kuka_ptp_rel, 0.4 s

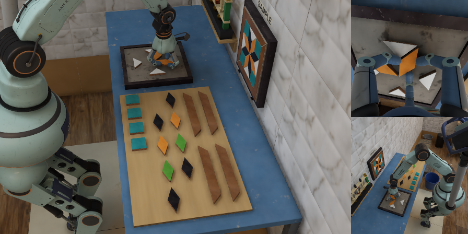R joints -25 35 104 5 27 134, 441 243 26, 5 13 -99, -40 -91 -14, 34, tips 0 -28 133, 20 11 132, -21 12 132. Torso joints 254. Base. Camera 249 -1085 1003, 13 71 -69, 99 -17 1

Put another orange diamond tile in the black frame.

PTP_REL {A1 0.01, A2 0.04, A3 -0.05, A4 0.01, A5 0.01, A6 -0.01}
GRIP(36.8)
SET_thumb({thumb_x 0.0, thumb_y -8.7, thumb_z 3.0})
SET_index({index_x 3.8, index_y 5.8, index_z 2.5})
SET_middle({middle_x -3.5, middle_y 6.4, middle_z 1.6})
